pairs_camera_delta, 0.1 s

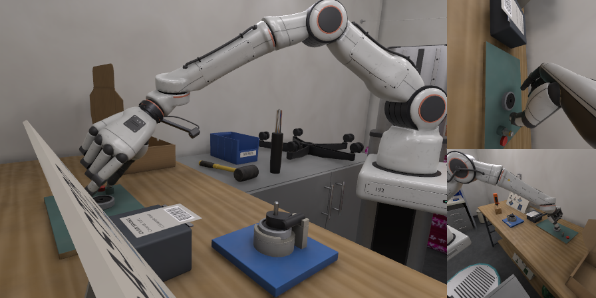R -282 84 652, -59 77 25, -14 20 -97, 49, tips 22 17 177, 22 115 179, 9 62 105, -14 57 93, -31 56 84. Base. Camera 291, 3 -98 -21

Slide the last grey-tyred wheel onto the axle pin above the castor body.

position x=+0 y=+9 z=+4 grip=-7 thumb thumb_x=+0 thumb_y=+5 thumb_z=+0 index index_x=+0 index_y=-5 index_z=+0 middle middle_x=+0 middle_y=+0 middle_z=+0 ring ring_x=+0 ring_y=+0 ring_z=-1 little little_x=+1 little_y=+0 little_z=+0 | base forward=+0 left=+0 turn_left=+0.0
